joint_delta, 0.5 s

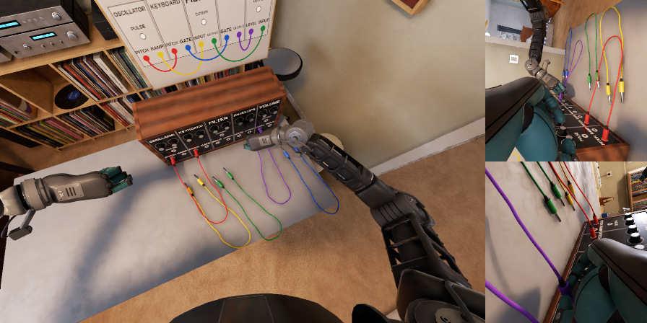R joints 36 40 -49 102 -105 51 97, 548 -75 911, 59 18 -79, -30 95 0, 3, tips 18 33 107, 18 58 108, 7 45 63, -11 43 56. L joints 85 112 -89 136 128 -45 -107, 381 329 1078, 65 -10 -75, 14 99 -1, 14, tips 17 -27 107, 17 -67 108, 6 -43 75, -10 -40 66. Torso joints 457. Base. Head -5 68. Camera 217 -5 1516, 37 -3 -93, -8 -100 0

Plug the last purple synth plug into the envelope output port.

R504495499490501497484497t500505498i501493497m500499500r500500500 L500500500500500500500501t500500500i500500501m499500499r500500500 B500500500
